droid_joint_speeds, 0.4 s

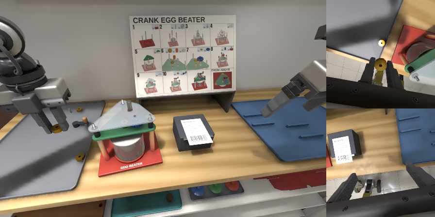R joints 109 78 -80 125 -82 95 38, 376 -300 227, 34 6 -94, 18 -98 0, 110. L joints 102 63 -86 114 -79 101 66, 387 265 168, 0 0 -100, 24 -97 0, 25. Torso joints 382. Base. Camera 127 -2 419, 80 -2 -60, -2 -100 0

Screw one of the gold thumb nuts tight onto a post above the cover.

[0.00, 0.00, 0.00, 0.00, 0.00, 0.00, 0.00, 0.00, 0.05, -0.74, 0.03, -0.58, 0.05, 0.04, 0.57, 1.00, 0.000, 0.000, 0.000, 0.000]
